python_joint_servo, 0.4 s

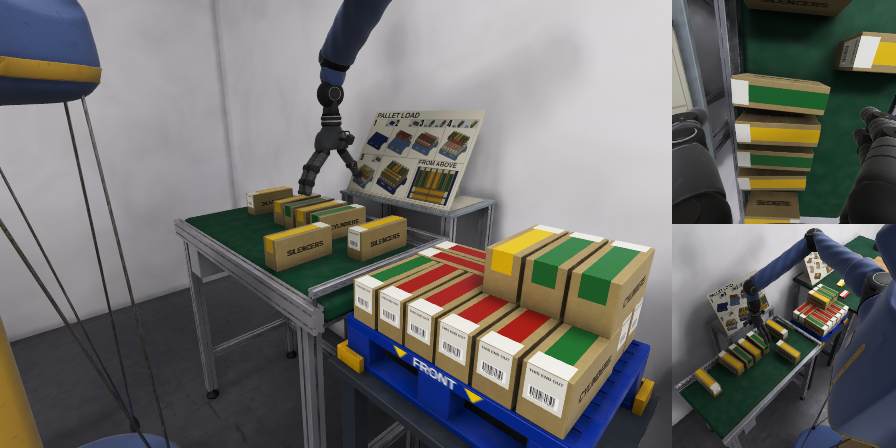R joints 83 59 -111 106 -66 -11 -19, 652 -422 153, 0 -1 -100, -90 43 0, 152, tips 0 -108 166, 15 106 168, -15 106 168. Torso joints 920. Base. Camera -343 -879 372, 87 39 -30, 41 -91 -2
arm.servo_j([1.457, 1.028, -1.935, 1.851, -1.147, -0.191, -0.331])
arm.gripper.move(0.152)
arm.move_thumb(0.000, -0.108, 0.166)
arm.move_index(0.015, 0.106, 0.168)
arm.move_middle(-0.015, 0.106, 0.168)
torso.move(0.920)
base.move(0.000, 0.000, 0.000)

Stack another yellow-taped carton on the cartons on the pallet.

arm.servo_j([1.429, 0.906, -1.922, 1.780, -1.134, -0.191, -0.285])
torso.move(0.919)
base.move(0.000, 0.000, -0.001)
